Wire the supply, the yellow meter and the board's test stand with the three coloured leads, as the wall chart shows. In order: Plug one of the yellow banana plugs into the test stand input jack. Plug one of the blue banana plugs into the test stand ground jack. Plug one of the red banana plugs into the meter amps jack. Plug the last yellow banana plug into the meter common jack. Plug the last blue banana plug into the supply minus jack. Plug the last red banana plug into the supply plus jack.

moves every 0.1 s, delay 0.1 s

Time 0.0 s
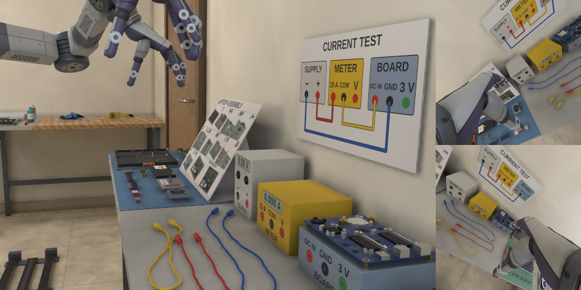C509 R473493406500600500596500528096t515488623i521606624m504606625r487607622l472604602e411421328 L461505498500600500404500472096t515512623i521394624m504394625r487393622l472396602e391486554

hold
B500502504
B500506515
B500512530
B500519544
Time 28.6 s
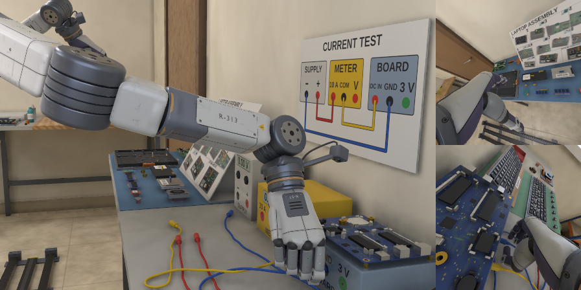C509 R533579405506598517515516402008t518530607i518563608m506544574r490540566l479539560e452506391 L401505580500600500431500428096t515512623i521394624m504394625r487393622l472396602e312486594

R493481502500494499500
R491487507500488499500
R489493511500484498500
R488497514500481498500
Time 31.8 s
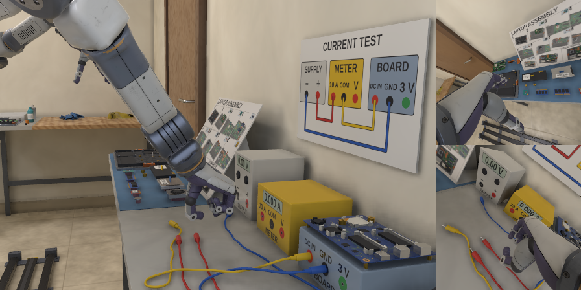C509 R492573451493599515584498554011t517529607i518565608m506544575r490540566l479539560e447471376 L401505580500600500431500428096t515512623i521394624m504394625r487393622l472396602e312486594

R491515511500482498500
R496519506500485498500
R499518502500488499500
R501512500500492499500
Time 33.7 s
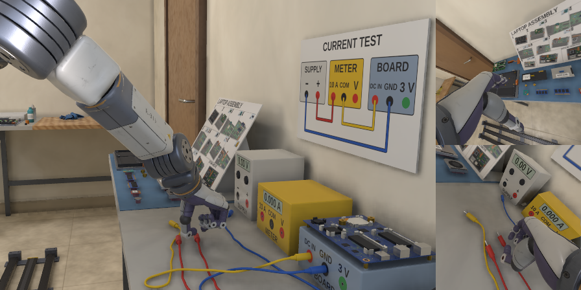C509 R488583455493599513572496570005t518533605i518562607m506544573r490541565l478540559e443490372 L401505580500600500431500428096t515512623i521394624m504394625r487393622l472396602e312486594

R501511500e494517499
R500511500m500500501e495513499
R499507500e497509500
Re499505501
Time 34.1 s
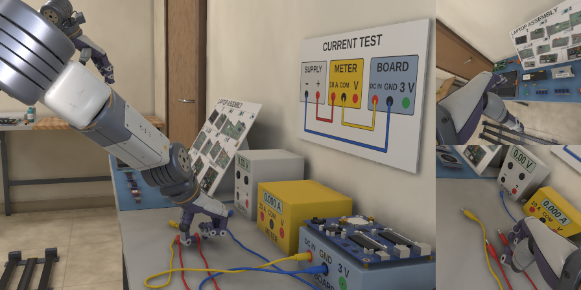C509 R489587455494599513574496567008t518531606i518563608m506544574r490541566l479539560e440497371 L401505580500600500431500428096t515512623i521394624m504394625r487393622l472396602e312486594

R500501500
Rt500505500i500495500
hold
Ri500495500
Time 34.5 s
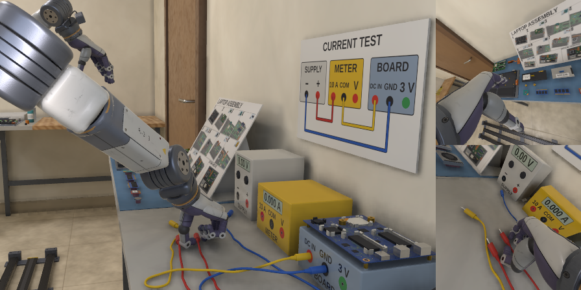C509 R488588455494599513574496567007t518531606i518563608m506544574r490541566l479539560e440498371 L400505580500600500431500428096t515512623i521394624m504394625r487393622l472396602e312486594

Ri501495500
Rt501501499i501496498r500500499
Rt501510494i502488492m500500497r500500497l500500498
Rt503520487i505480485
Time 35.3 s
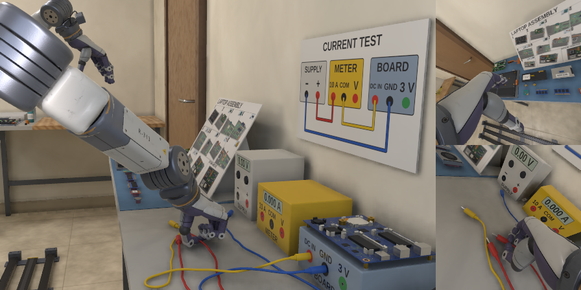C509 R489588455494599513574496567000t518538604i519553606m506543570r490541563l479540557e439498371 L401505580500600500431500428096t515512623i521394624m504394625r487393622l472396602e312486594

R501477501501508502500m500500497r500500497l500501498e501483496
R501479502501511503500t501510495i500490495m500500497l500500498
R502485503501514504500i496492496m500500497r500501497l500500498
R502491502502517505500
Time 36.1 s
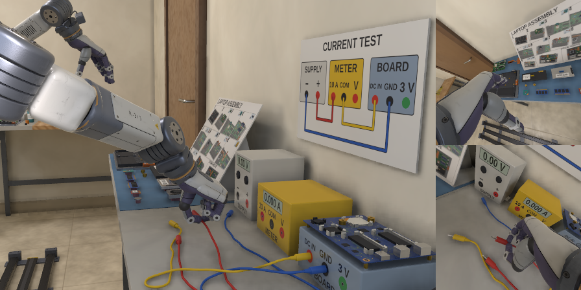C509 R490577456491598519592501540000t515538606i519553608m506544564r491541557l479541552e435502368 L401505580500600500431500428096t515512623i521394624m504394625r487393622l472396602e312486594

R503495504501520505500t504511494i502490493
R504495503501520505500e500517508
R503495503502520505500e501515509
R503495503502520505500
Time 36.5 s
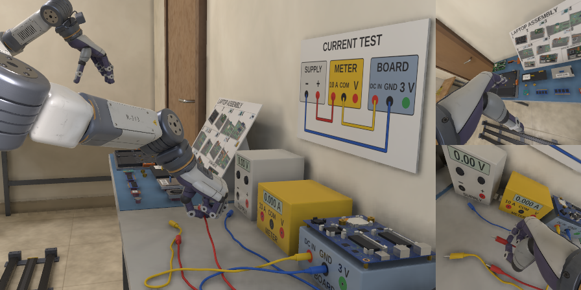C509 R491575458490596524599508511000t516538606i519553608m506544563r490542556l478541551e433510371 L401505580500600500431500428096t515512623i521394624m504394625r487393622l472396602e312486594

R503495504502519505500
R503496504502519505500
R503497504502520505500
R503498503501520505500
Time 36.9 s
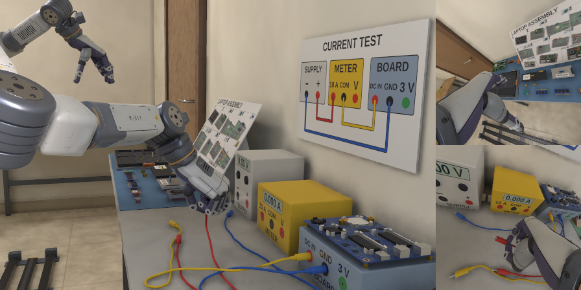C509 R492573460491595530598515485000t516538606i519553608m506544563r490542556l478541551e433517375 L401505580500600500431500428096t515512623i521394624m504394625r487393622l472396602e312486594

R504499503501520505500
R504500504502520506500
R503502504502520506500
R504502504502520505500
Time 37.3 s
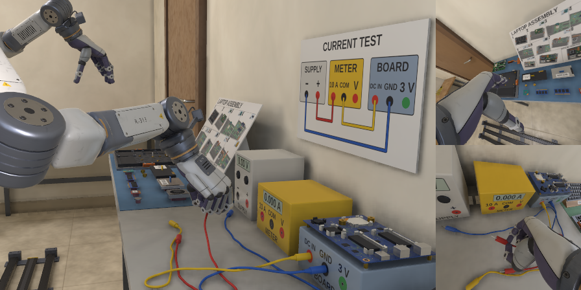C509 R494573461493594535589522459000t516538606i519553608m506544563r490542556l478541551e434524381 L401505580500600500431500428096t515512623i521394624m504394625r487393622l472396602e312486594

R504503504501520505500
R504503504502520505500
R503503504502520505500e504512520
R503504504502520505500
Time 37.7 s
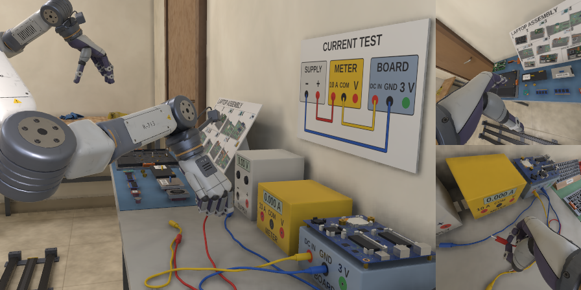C509 R495573463496592539572529438000t516538606i519553608m506544563r490542556l478541551e435530389 L401505580500600500431500428096t515512623i521394624m504394625r487393622l472396602e312486594

R504503505501520505500
R504504505501520505500
R504503505502519505500
R504504504502519505500
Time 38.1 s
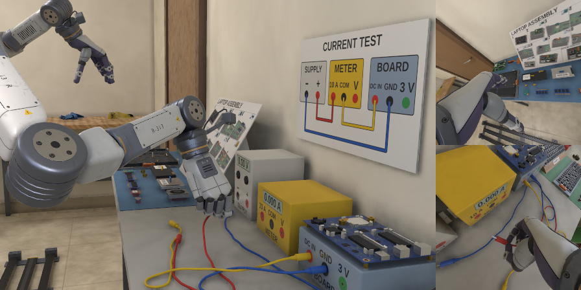C509 R497575465501591541551535421000t516538606i519553608m506544563r490542556l478541551e436535398 L401505580500600500431500428096t515512623i521394624m504394625r487393622l472396602e312486594

R506507504502519505500
R508512504501518505500
R510514504501514504500
R510512504501510502500
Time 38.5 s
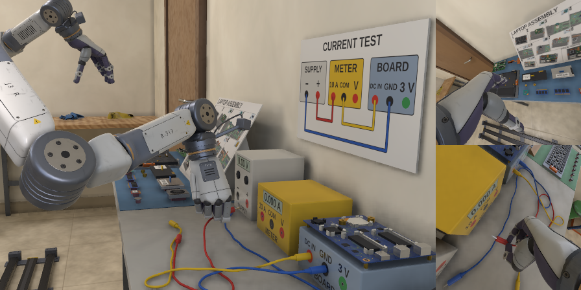C509 R499578466505590543526540412000t516538606i519553608m506544563r490542556l478541551e437539407 L401505580500600500431500428096t515512623i521394624m504394625r487393622l472396602e312486594

R506508502
hold
hold
R500499500500500500500
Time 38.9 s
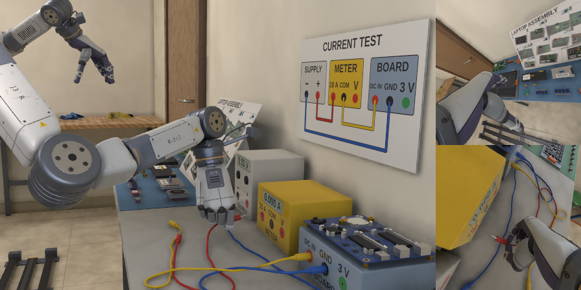C509 R502581467507590543518541411000t516538606i519553608m506544563r490542556l478541551e437540411 L401505580500600500431500428096t515512623i521394624m504394625r487393622l472396602e312486594

hold
hold
hold
R504500501499500503500
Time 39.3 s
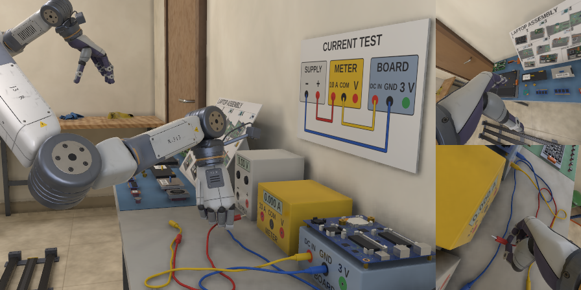C509 R502581467507590543518541411000t516538606i519553608m506544563r490542556l478541551e437540411 L401505580500600500431500428096t515512623i521394624m504394625r487393622l472396602e312486594

R509499502498500507500
R513498503497500510500
R514498503497500511500
R512498503498501509500
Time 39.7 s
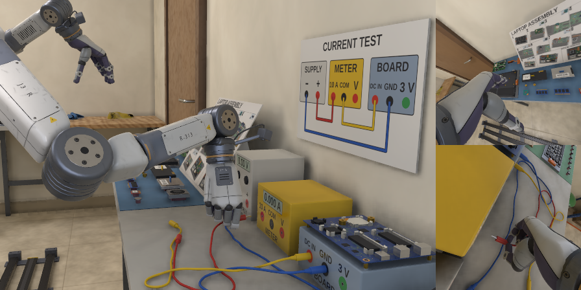C509 R505581468498592540514540409000t516538606i519553608m506544563r490542556l478541551e441538415 L401505580500600500431500428096t515512623i521394624m504394625r487393622l472396602e312486594

R508498502498501506500
R506499502
R506500502
R506501502
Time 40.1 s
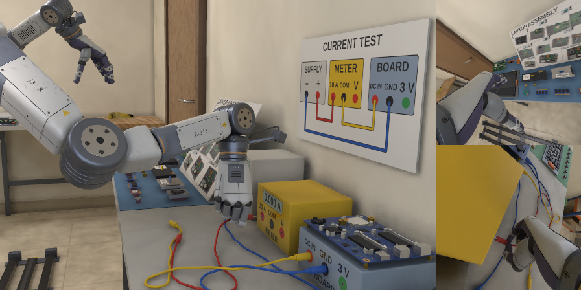C509 R508580469492592538510539408000t516538606i519553608m506544563r490542556l478541551e445535422 L401505580500600500431500428096t515512623i521394624m504394625r487393622l472396602e312486594

R506500501
R505500501
R505500502
R507500503
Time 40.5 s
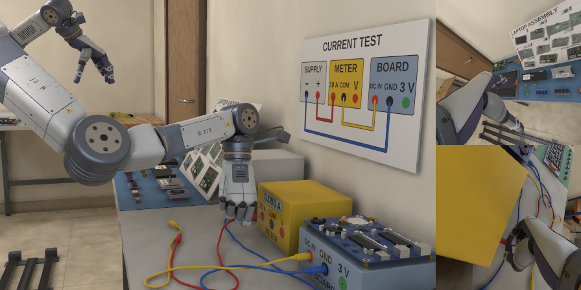C509 R510580469492592538510539408000t516538606i519553608m506544563r490542556l478541551e446534423 L401505580500600500431500428096t515512623i521394624m504394625r487393622l472396602e312486594

R509499503
R511499502t504513493i503488493m500501499r500501499
R513498503t504515491i503485490
R513498503t505518489i504483488
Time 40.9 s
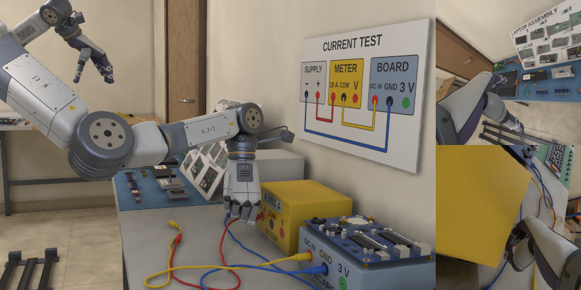C509 R513580470491592538510539408000t515538606i519553608m506545563r490543556l478541551e448533426 L400505580500600500431500428096t515512623i521394624m504394625r487393622l472396602e312486594

R514497503t506520487i504481486
R514497503t507522485i505479483
R510498503t507524483i506477481
Ri506476480
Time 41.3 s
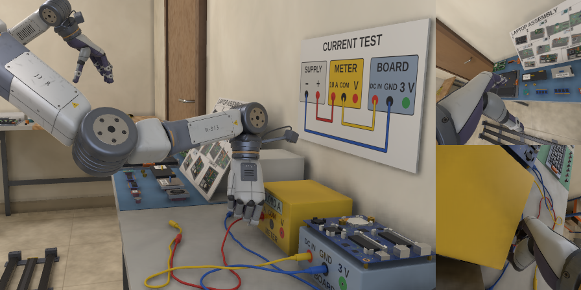C509 R514580471491592538510539408000t514539606i519554609m506545562r490543556l478542551e449531428 L400505580500600500431500428096t515512623i521394624m504394625r487393622l472396602e312486594

Rt508524482
R510498502501499499500
hold
hold
R506499502
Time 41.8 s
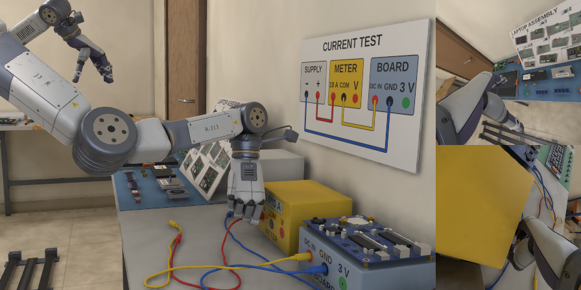C509 R514580471491592538510539408000t514540607i519554609m506545562r490543556l478542551e449531428 L400505579500600500431500428096t515512623i521394624m504394625r487393622l472396602e312486594

R503499501
R501499501
R500499500
R500500500t506517488i504482486m500499503r500499502l500500501
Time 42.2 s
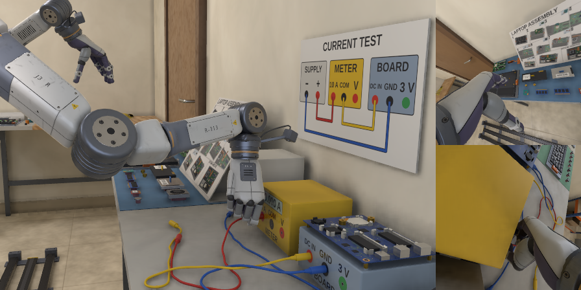C509 R514580471492592538510539409000t514540607i519554609m506545562r490543556l478542551e449532427 L400505580500600500431500428096t515512623i521394624m504394625r487393622l472396602e312486594

Rt504503496i501497495m500500505r500499503l501498503
Rt503492499i499508498m500499510r500498508l501498507
Rt503491500i499510499m500499505r500499505
R501499500t502490501i498510500m500500503
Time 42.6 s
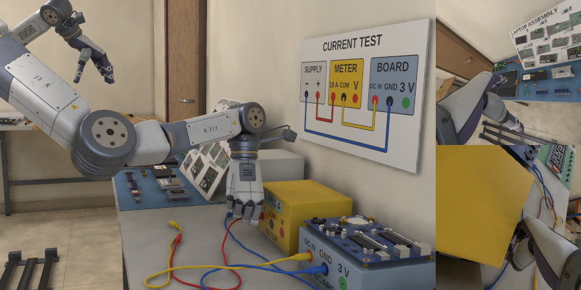C509 R514580471492592539511539409000t516538605i519556607m506545568r490541560l479540555e448532427 L400505580500600500431500428096t515512623i521394624m504394625r487393622l472396602e312486594

Rt501494501i499504501m500500502r500500502l500500502
Rt500499500r500500502
Rm500500502r500500502
Ri500499500m500500502r500500502
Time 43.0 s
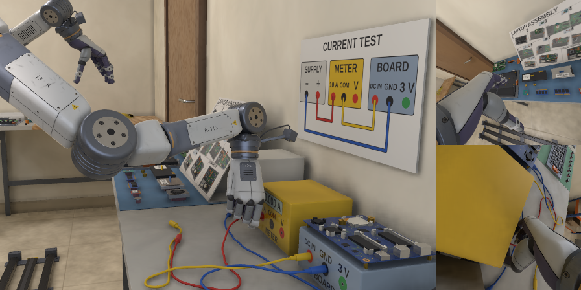C509 R514579471492592538511539409010t518529606i518564608m506544572r490541564l479539559e449532427 L401505580500600500431500428096t515512623i521394624m504394625r487393622l472396602e312486594

R500499499
R499491498t500501500e503496494
R498482496
R495480496500496499500
R492484497500491498500
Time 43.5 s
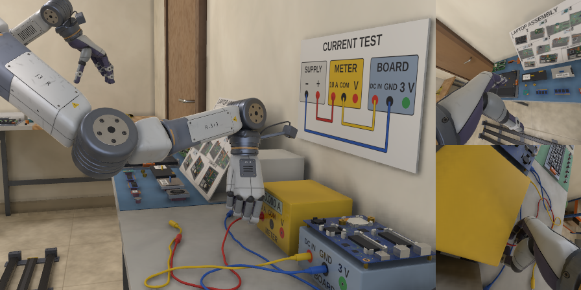C509 R514576470492592538511539409008t518531606i518564608m506544574r490541566l479539559e449531425 L401505580500600500431500428096t515512623i521394624m504394625r487393622l472396602e312486594

R490491499500486496500
R489495501500483495500
R488498502500481495500
R487498503499481495500
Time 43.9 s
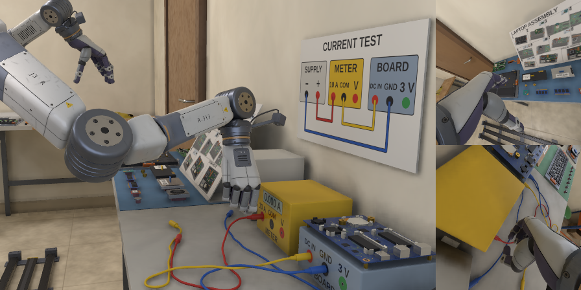C509 R510572469490592537527538412008t518531606i518564608m506544574r490541566l479539559e448531419 L401505580500600500431500428096t515512623i521394624m504394625r487393622l472396602e312486594

R488499502499481495500
R488498502500481494500
R488499502500480494500
R487498502500480495500
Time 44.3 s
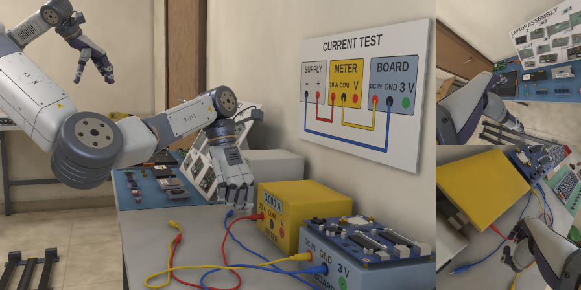C509 R505571470488594533552534422008t518531606i518564608m506544574r490541566l479539559e445532411 L401505580500600500431500428096t515512623i521394624m504394625r487393622l472396602e312486594

R487498502500480495500
R487498503500481495500
R487499503500481494500e496492479
R487499503500481494500
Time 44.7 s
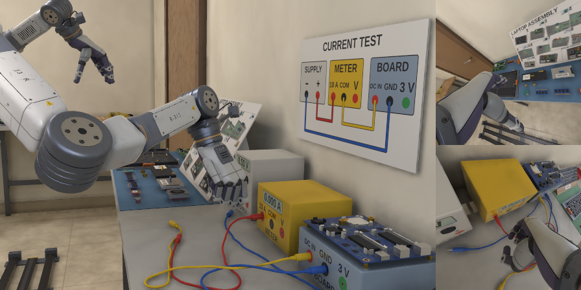C509 R500570471487595529574529439008t518531606i518564608m506544574r490541566l479539559e443531403 L401505580500600500431500428096t515512623i521394624m504394625r487393622l472396602e312486594

R487499502500480495500
R487500502500480495500
R487500502500481495500
R486501503500481494500
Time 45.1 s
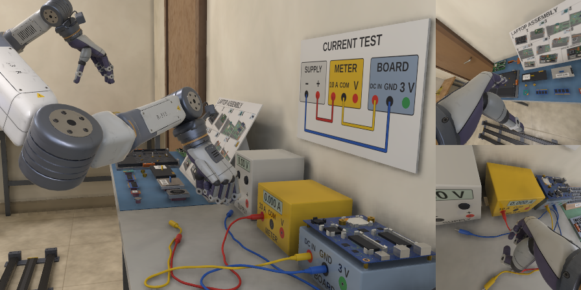C509 R495570472486596525589523461008t518531606i518564608m506544574r490541566l479539559e442527395 L401505580500600500431500428096t515512623i521394624m504394625r487393622l472396602e312486594

R485501503500481494500
R485502503500480494500
R485502503500480495500
R485503503500481495500
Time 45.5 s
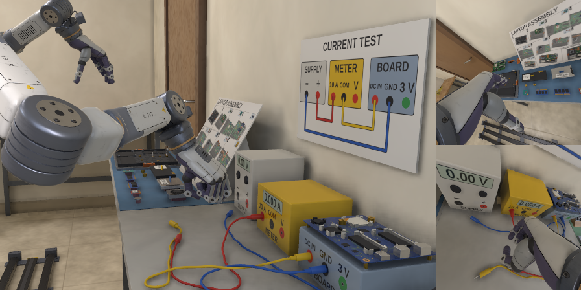C509 R490571473488597522598515486008t518531606i518564608m506544574r490541566l479539559e440524388 L401505580500600500431500428096t515512623i521394624m504394625r487393622l472396602e312486594

R485503503500481495500
R484503504500480494500
R485502503499480494500e500483487
R484503503499481494500e501483488
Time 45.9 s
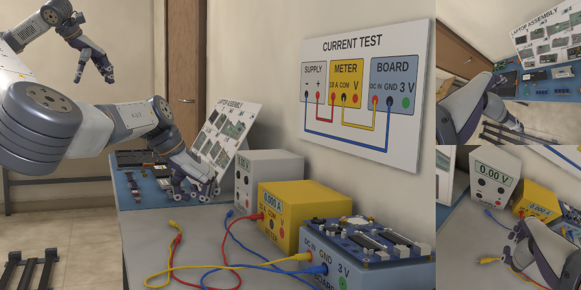C509 R484572474490598518599508512008t518531606i518564608m506544574r490541566l479539559e438519382 L401505580500600500431500428096t515512623i521394624m504394625r487393622l472396602e312486594

R485503503500481495500
R486506503500481495500
R489511503500481495500
R492517502500483495500
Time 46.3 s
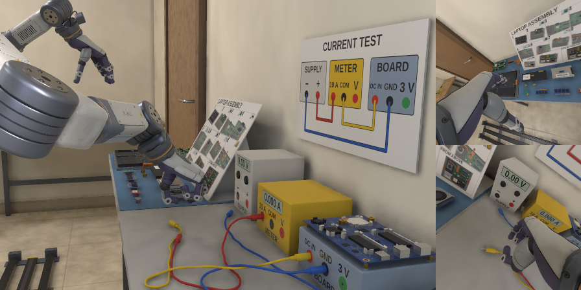C509 R478573475493599515593501537008t518531606i518564608m506544574r490541566l479539559e439513377 L401505580500600500431500428096t515512623i521394624m504394625r487393622l472396602e312486594

R496519500500487497500
R499516500500491498500
R500510500500495499500
hold
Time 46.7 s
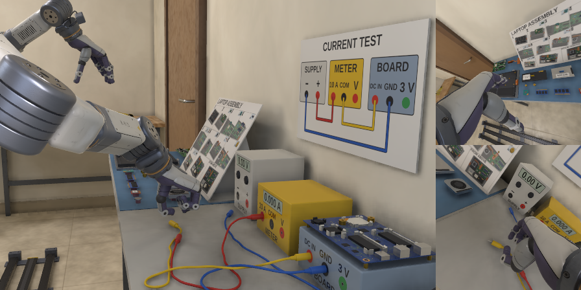C509 R476580475495599514584496554008t518531606i518564608m506544574r490541566l479539559e438512376 L401505580500600500431500428096t515512623i521394624m504394625r487393622l472396602e312486594

R500501500
hold
hold
R500506500500499500500
R501512500
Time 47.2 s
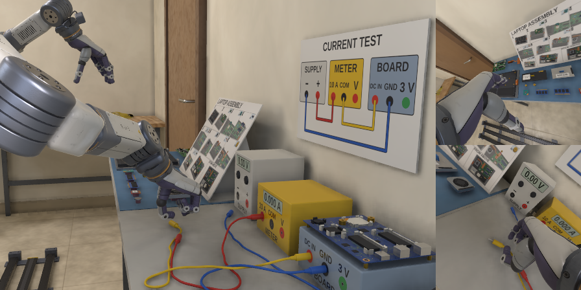C509 R476581475496599514583496556008t518531606i518564608m506544574r490541566l479539559e438512376 L401505580500600500431500428096t515512623i521394624m504394625r487393622l472396602e312486594

R500514500500499500500
R500512500
R500510500
R500510500
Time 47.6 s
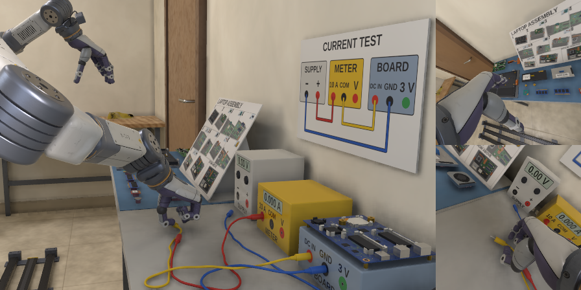C509 R476586475495599514582496557008t518531606i518564608m506544574r490541566l479539559e437515377 L401505580500600500431500428096t515512623i521394624m504394625r487393622l472396602e312486594

hold
R500503500
hold
Rt500504500i501495500
hold
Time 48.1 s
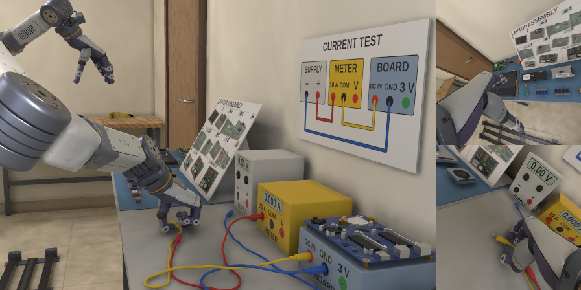C509 R476588475495599514582496557008t518531606i518564608m506544574r490541566l479539559e436517378 L400505580500600500431500428096t515512623i521394624m504394625r487393622l472396602e312486594

Ri501495500
Ri500495500
Rt499501501i500495500
Rt499497501i500495500
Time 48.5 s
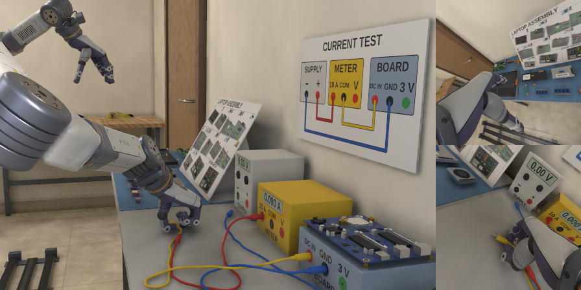C509 R476588475495599514582496557001t518535606i519558608m506544574r490541566l479539559e436517378 L401505580500600500431500428096t515512623i521394624m504394625r487393622l472396602e312486594

Ri501495500
Rt501507496i502492495m500500499r500500499l500500499
Rt502517491i503486489m500500497r500500497l500500497
Rt503524484i504482483l501500497
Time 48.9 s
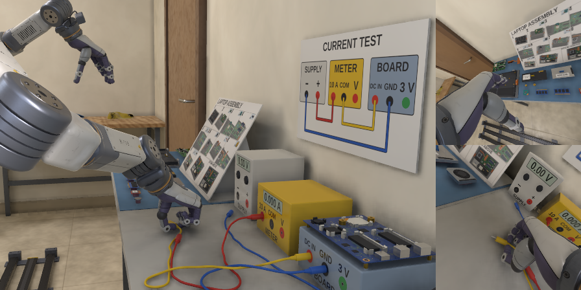C509 R476588475495599514582496557000t517534606i519552608m506544574r490541566l479539559e436517378 L401505580500600500431500428096t515512623i521394624m504394625r487393622l472396602e312486594

R500494500t503520488i503483487m500500497r500500497
R500485500501502500500t502515492i502487492m500500497r500500497l501501498
R501477499501506501500t502510495i501491495m500500497l501500498
R503477498501510502500t502511495m500500497r500500497l500500498
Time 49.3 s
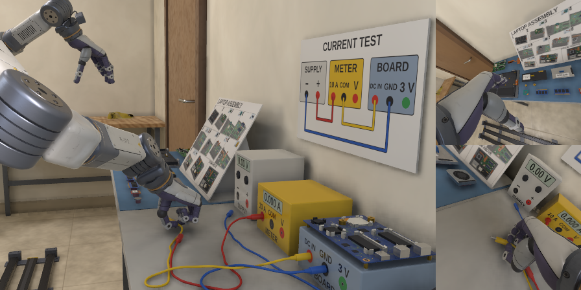C509 R476586475496599514583496556000t517537605i520552606m506544570r490541562l479540556e436516377 L401505580500600500431500428096t515512623i521394624m504394625r487393622l472396602e312486594

R505482496501513503500i501490495m500500497l500500498
R508488494502517504500m500500497r500501497l500500498
R509493492502519505500
R509494491502520505500i501489494m500500497r500501498l500501498
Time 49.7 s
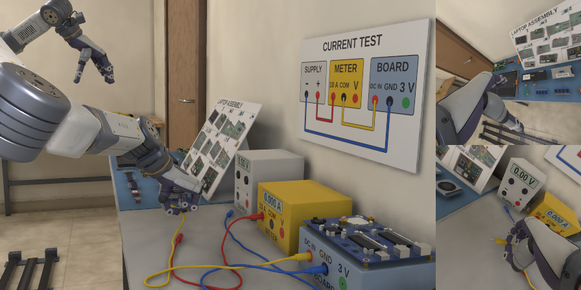C509 R478578474494598517591498541000t516537606i520552607m506544566r490541559l479540553e436514376 L401505580500600500431500428096t515512623i521394624m504394625r487393622l472396602e312486594

R509495491502520505500e497508503
R509494492502520504500t503513493i502489493m500501498r499501498e497509504
R509495492502520504500e498509505
R509494492502521504500
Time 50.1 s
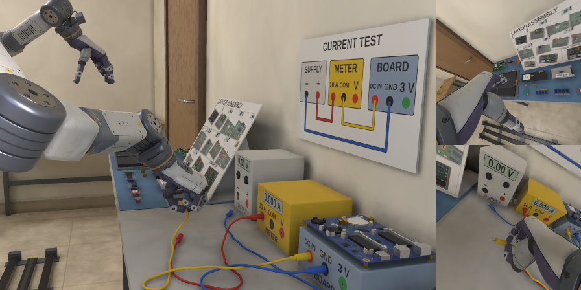C509 R481576470493597521599504515000t516537606i519551608m506544563r490542557l478541551e435518377 L401505580500600500431500428096t515512623i521394624m504394625r487393622l472396602e312486594

R510495491502521505500
R510494492502520505500
R509495491502520505500
R509496491502520504500
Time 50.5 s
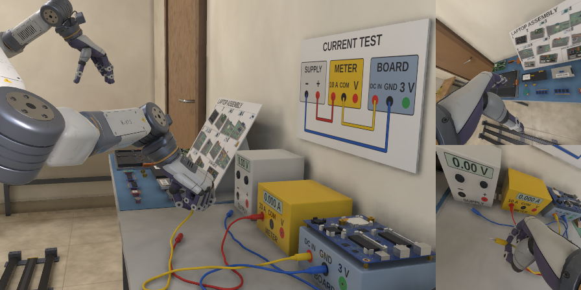C509 R485574467494596526599510487000t516537606i519551608m506545563r490542556l478541551e434522379 L401505580500600500431500428096t515512623i521394624m504394625r487393622l472396602e312486594

R510498491502520504500
R510499491502520505500
R510499491502521505500
R510500491502521505500
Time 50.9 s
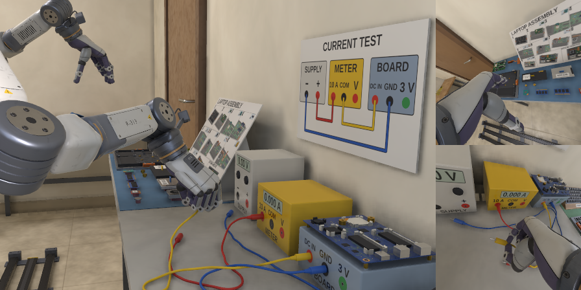C509 R489573464495595531591517462000t516537606i519551608m506545563r490542556l478541551e433526383 L401505580500600500431500428096t515512623i521394624m504394625r487393622l472396602e312486594

R511501491501520505500e502509512
R511503491502520505500e503508512
R511503491502520504500
R510504491502521504500
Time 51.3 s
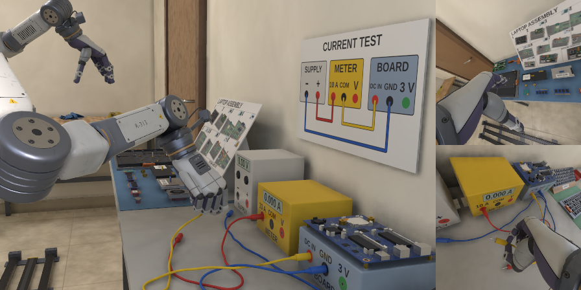C509 R493573461498594534576524439000t516537606i519551608m506545563r490542556l478541551e433530387 L401505580500600500431500428096t515512623i521394624m504394625r487393622l472396602e312486594

R511504491501521505500
R511504491502520505500
R511504491502520505500
R510504491502520504500
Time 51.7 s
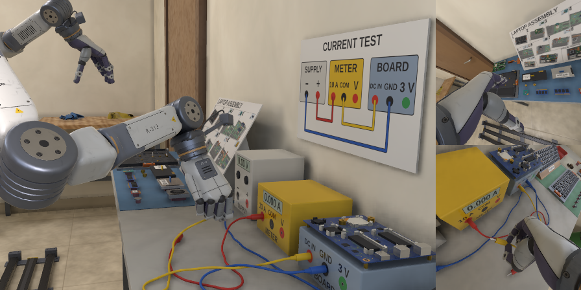C509 R498575457502593537554530421000t516537606i519551608m506545563r490542556l478541551e434534393 L401505580500600500431500428096t515512623i521394624m504394625r487393622l472396602e312486594

R511505492502520504500
R512509495502518504500
R513512498501516504500
R512514501501512503500
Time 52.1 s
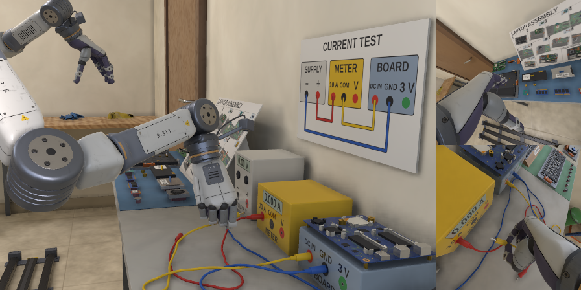C509 R502577454506592538530535411000t516537606i519551608m506545563r490542556l478541551e435537399 L401505580500600500431500428096t515512623i521394624m504394625r487393622l472396602e312486594

R509511501500508501500
R504506501
R501501500500501500500
hold
